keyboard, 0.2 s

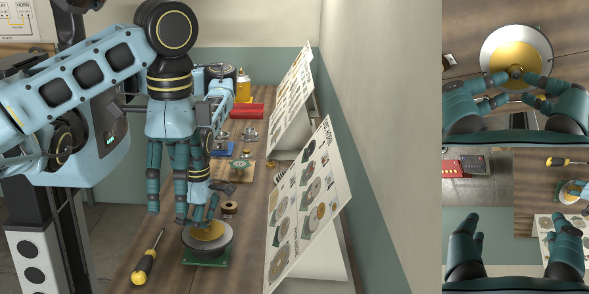R -71 292 528, 0 100 0, 12 0 99, 112, tips 19 -66 131, 19 66 131, -19 66 131, -19 -66 131. L -68 575 823, 0 100 0, -35 0 -94, 18, tips 19 17 109, 19 -17 109, -19 -17 109, -19 17 109. Base. Camera 644, -1 41 91, 100 3 0

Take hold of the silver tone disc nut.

L> d1 s8 q24
